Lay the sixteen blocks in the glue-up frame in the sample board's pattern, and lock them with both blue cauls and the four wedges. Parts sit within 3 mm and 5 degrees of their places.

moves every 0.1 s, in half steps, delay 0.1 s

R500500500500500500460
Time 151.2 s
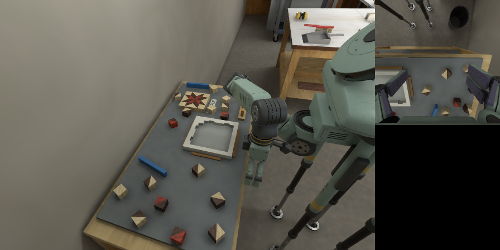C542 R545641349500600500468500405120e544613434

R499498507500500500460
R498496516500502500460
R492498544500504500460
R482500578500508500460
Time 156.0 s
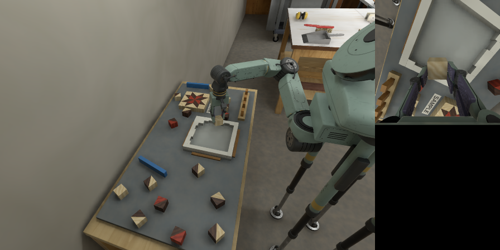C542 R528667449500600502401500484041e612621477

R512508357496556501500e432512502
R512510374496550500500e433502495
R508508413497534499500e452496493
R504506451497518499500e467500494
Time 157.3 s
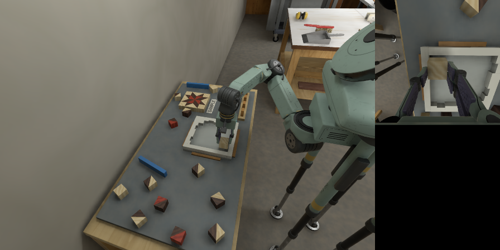C542 R532672412500600500405500532041e595622475

R500540500
R501526497
R502512495
R502504495
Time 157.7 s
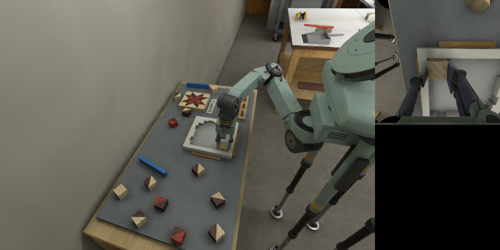C542 R531679412500600500405500532041e595625477

R501502497500500500510
R499500498499500498505
hold
R500500500
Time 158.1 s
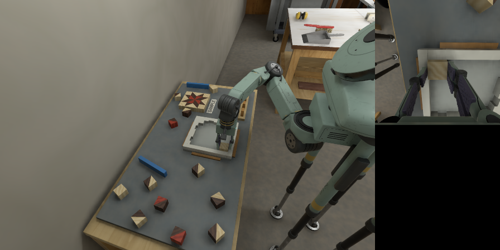C542 R532680411500600500405500532043e594625476

hold
hold
hold
R500476500
R493456494500504500508
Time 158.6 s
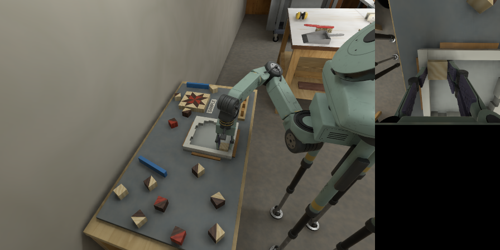C542 R532680411500600500405500532046e594625476

R471460477501514502500e459494489
R445480455500526500500e416506480
R413494429500540500500e378506459
R392500410500552500500e359504438
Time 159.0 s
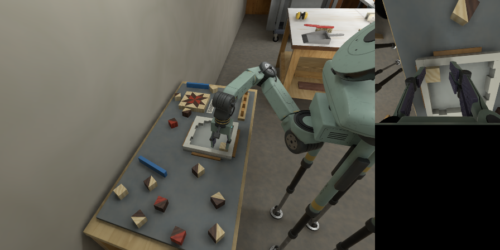C542 R524673404500600500411500545054e585623473

R390510404500554500500e365508427
R397522410501550502500e387502423
R429526440501534504500
R462522470499518503500
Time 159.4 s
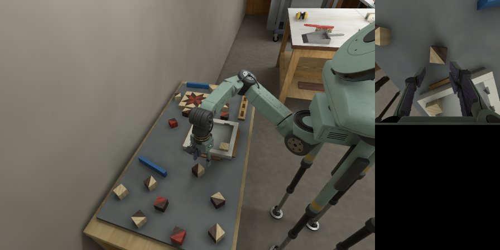C542 R502676385501600501433500574054e558624458

R485514489499508503500
R495506498
hold
hold
